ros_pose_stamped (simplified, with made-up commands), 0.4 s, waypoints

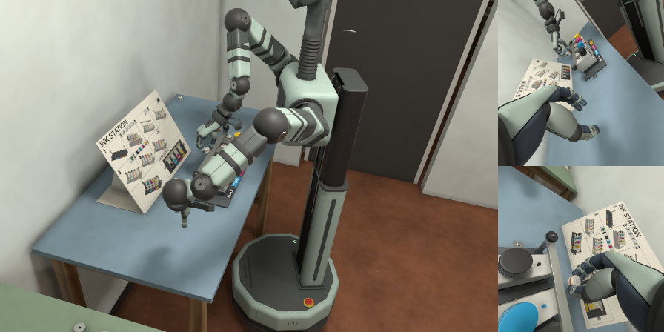R 390 17 972, 0 -1 -100, 96 26 0, 14, tips 12 26 104, 20 52 105, 6 53 106, -8 36 47. L 453 429 1011, 0 0 -100, 0 100 0, 39, tips 13 -14 105, 20 -65 105, 5 -65 105, -8 -34 56. Base. Camera 399 1325 1864, -11 -80 -59, -99 8 7
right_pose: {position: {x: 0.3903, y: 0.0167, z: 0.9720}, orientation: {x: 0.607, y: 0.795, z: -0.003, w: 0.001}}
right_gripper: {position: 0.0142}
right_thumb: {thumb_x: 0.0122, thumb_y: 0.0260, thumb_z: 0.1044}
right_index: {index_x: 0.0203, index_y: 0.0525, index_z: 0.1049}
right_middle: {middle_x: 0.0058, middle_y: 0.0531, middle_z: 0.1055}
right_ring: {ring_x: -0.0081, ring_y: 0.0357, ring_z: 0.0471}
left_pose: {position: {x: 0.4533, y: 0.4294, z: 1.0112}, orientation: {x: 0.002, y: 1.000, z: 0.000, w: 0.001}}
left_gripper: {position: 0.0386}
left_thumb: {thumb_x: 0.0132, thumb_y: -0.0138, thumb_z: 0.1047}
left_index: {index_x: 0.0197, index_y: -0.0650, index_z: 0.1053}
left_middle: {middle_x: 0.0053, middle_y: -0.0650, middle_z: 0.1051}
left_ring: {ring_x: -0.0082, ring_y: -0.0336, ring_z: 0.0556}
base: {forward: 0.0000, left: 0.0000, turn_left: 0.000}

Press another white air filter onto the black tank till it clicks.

right_pose: {position: {x: 0.3795, y: 0.0568, z: 0.9707}, orientation: {x: 0.380, y: 0.925, z: -0.005, w: 0.002}}
right_gripper: {position: 0.0000}
right_thumb: {thumb_x: 0.0142, thumb_y: 0.0429, thumb_z: 0.0984}
right_index: {index_x: 0.0183, index_y: 0.0454, index_z: 0.1029}
right_middle: {middle_x: 0.0048, middle_y: 0.0440, middle_z: 0.1014}
right_ring: {ring_x: -0.0081, ring_y: 0.0350, ring_z: 0.0478}
left_pose: {position: {x: 0.4536, y: 0.4291, z: 1.0112}, orientation: {x: 0.002, y: 1.000, z: 0.000, w: 0.001}}
left_gripper: {position: 0.0382}
left_thumb: {thumb_x: 0.0134, thumb_y: -0.0137, thumb_z: 0.1046}
left_index: {index_x: 0.0197, index_y: -0.0655, index_z: 0.1053}
left_middle: {middle_x: 0.0051, middle_y: -0.0651, middle_z: 0.1052}
left_ring: {ring_x: -0.0082, ring_y: -0.0336, ring_z: 0.0557}
base: {forward: -0.0001, left: 0.0002, turn_left: 0.000}
